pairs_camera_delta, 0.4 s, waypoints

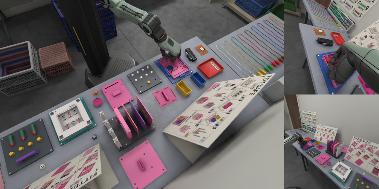R 165 -219 950, -1 42 91, 95 28 -12, 0, tips 22 41 129, 25 66 131, 8 54 76, -13 52 68. Base. Camera 770, 1 -45 -89

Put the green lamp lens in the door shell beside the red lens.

position x=+0 y=+1 z=+2 rotation rx=-0.1 ry=-0.2 rz=+0.0 grip=+3 thumb thumb_x=+0 thumb_y=-2 thumb_z=+0 index index_x=-1 index_y=+3 index_z=+0 middle middle_x=+0 middle_y=+0 middle_z=+1 ring ring_x=+0 ring_y=+0 ring_z=+0 | base forward=+0 left=+0 turn_left=+0.0
